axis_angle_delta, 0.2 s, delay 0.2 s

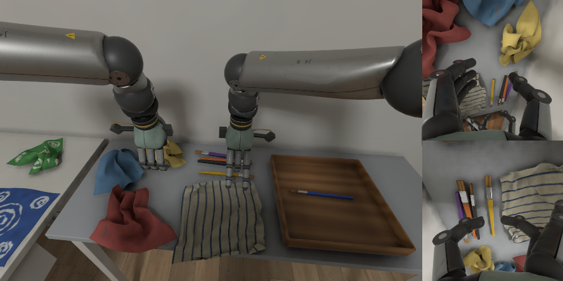R 591 -32 73, -1 0 -100, -100 1 1, 26, tips 0 -23 129, 23 103 129, 0 21 131, -23 101 130. L 552 191 133, 26 1 -97, 97 -2 26, 60, tips 0 40 145, 23 -38 147, 0 -38 147, -23 -38 147. Base. Camera 139 8 551, 75 7 -66, 9 -100 0

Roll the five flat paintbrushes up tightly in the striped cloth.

right position: 0.5 1.6 -3.7; rotation: -0.15 0.99 -0.04 1.5; gripper: 2.6; thumb: 0.0 0.0 -0.1; index: 0.0 -0.1 0.0; middle: 0.0 0.0 0.0; ring: 0.0 0.1 -0.1
left position: 0.0 0.0 0.0; gripper: 6.0; thumb: 0.0 0.0 0.0; index: 0.0 0.0 0.0; middle: 0.0 0.0 0.0; ring: 0.0 0.0 0.0
